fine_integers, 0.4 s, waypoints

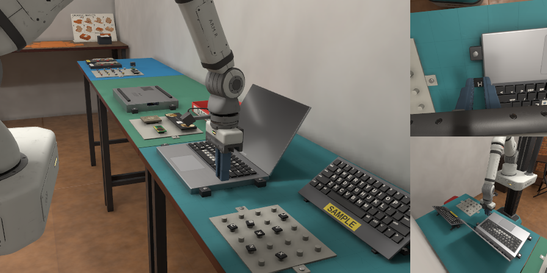R 534 205 849, -1 -1 -100, -14 99 -1, 15. Base. Camera 275 -680 1256, 22 92 -32, 97 -23 1
53449,20512,84888,2241,-31254,126,1513,0,0,0

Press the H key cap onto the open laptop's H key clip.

56219,31876,84851,2243,-31280,53,1103,22,0,0
